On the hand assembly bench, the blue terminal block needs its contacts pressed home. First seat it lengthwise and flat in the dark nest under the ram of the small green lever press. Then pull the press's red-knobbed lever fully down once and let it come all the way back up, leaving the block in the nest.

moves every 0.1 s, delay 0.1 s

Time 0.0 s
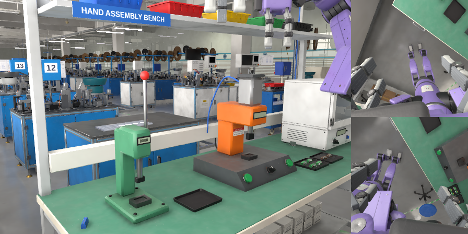C509 R579485489500600500512500599128e649449528 L527474415500600500512500599128e566440345

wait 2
R498500499498501501500
R496501497494503501500
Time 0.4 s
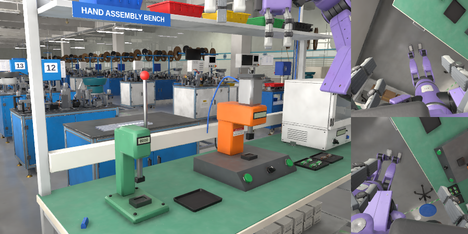C509 R579485489500600500512500599128e649449528 L527474415500600500512500599128e566440345

R493501495490506502500e500507507
R490500493486508502500e501509509
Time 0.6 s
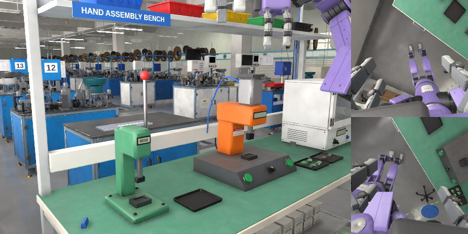C509 R578485488499600494515506599128e649451530 L527474415500600500512500599128e566440345

R487498491483510502500e499513512
R484497489479512502500e498518515
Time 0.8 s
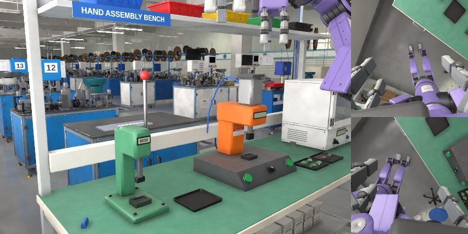C509 R575485486496598483522518596128e649453532 L527473415500600500512500599128e566440345

R480494488475514502500e497521518
R476490487472516500500e494523519
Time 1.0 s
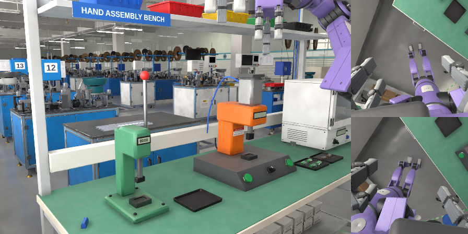C509 R571484484492594467531534589128e649458536 L527474415500600500512500599128e566440345

R472486487469517497500
R468482487466518495500
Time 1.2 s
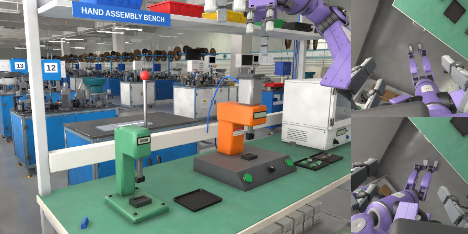C509 R566482481487585448542552575128e646463540 L528473415500600500512500599128e566440345

R463477489463519492500e485530519
R458473492461519488500e479532519
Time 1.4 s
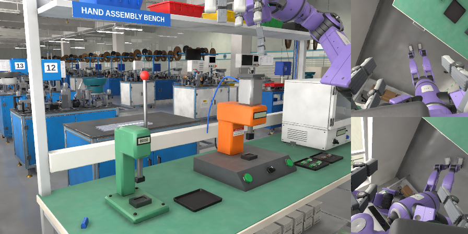C509 R558477478482569430553567551128e643470545 L527474415500600500512500599128e566440345

R452471495460519484500e475531516
R446471498459518480500
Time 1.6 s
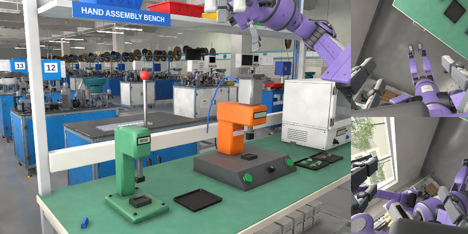C509 R549471477476547415566572521128e637477548 L528473415500600500512500599128e566440345

R441474500458516476500e468528509
R435478502458515472500e465523505
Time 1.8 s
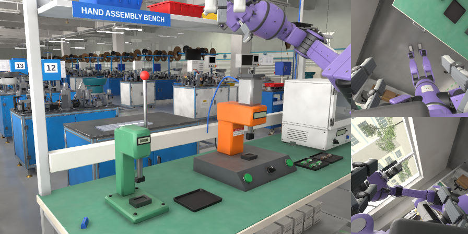C509 R537465477470523407578561490128e629483551 L528474415500600500512500599128e566440345

R430484501459513469500e462520501
R425494499460512466500e458518497
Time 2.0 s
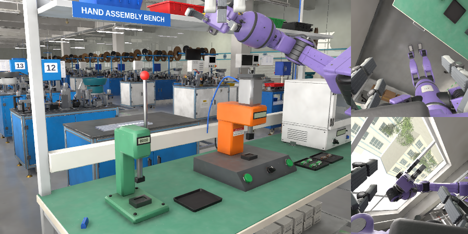C509 R522460478463501407587535466128e620488551 L527473415500600500512500599128e566440345

R421504495462510463500e456513492
R420514490465509461500e454507487
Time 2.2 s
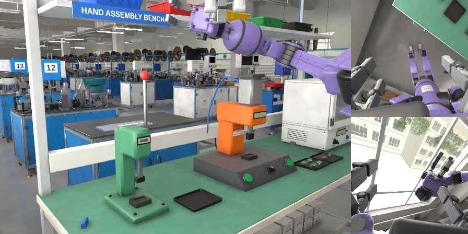C509 R505460477455485412589499454128e610491549 L528474415500600500512500599128e566440345

R422524484469509460500e454504484 Le500499501
R426533478472509460500e456500481
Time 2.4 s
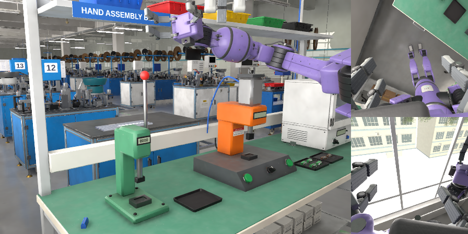C509 R487464475444479420580461455128e599492546 L527473415500600500512500599128e566440345

R431542473476510460500e456494476
R438545471479511461500e459490473
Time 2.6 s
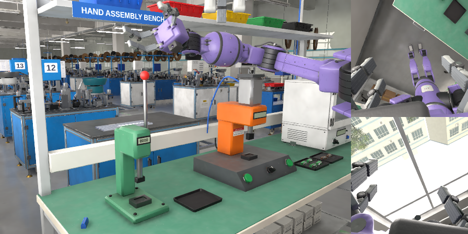C509 R471472470434482427561430462128e589491541 L527474415500600500512500599128e566440345

R447549471482513463500e464487472
R456550473486514466500
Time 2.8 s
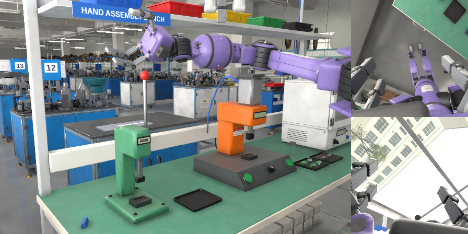C509 R458482463425492435535411471128e580488534 L527474415500600500512500599128e566440345

R464548477489515469500
R471544483492517472500
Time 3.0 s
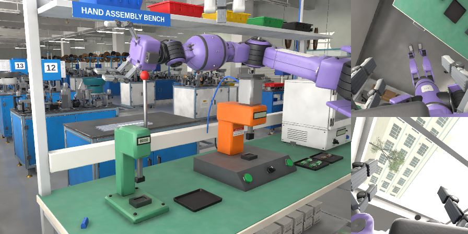C509 R449493458418505443509403479128e574484527 L527474415500600500512500599128e566440345

R477540489494518475500
R483533495496518479500e483475467
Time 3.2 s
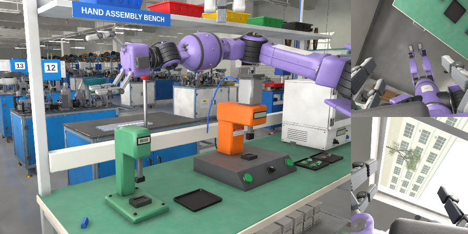C509 R442503454414519453487402486128e569480521 L527474415500600500512500599128e566440345

R488527500497518482500e487473468
R491520504498517485500e490477471
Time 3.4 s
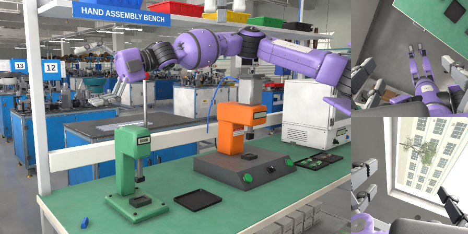C509 R439510454412530463470405492128e566475514 L527474415500600500512500599128e566440345

R494514506499516489500e493481475
R497513508500515491500e494485478
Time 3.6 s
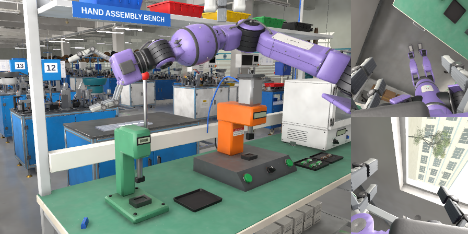C509 R437514455412539474460408498128e564471508 L528474415500600500512500599128e566440345

R497505508501513494500e498484481
R498503508501510495500e497487483
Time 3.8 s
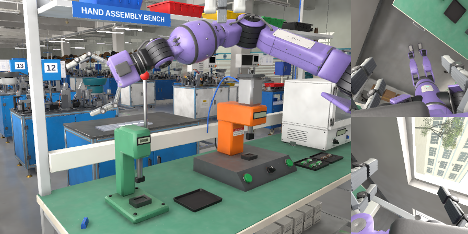C509 R436516457412544483455411503128e563468504 L527473415500600500512500599128e566440345

R500503506500507496500e498491488
R500500504500505498500e499494492
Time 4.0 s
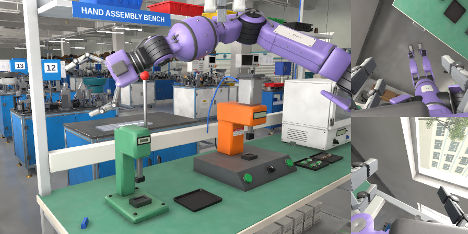C509 R436517458412547489453412506128e563466502 L528473415500600500512500599128e566439345

hold
hold
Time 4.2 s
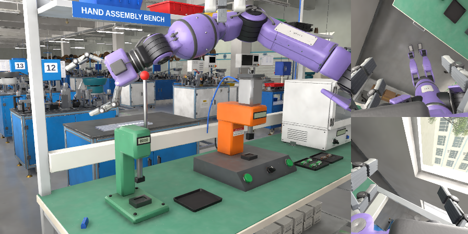C509 R436517459413548492452413508128e563465501 L527474415500600500512500599128e566440345

hold
hold
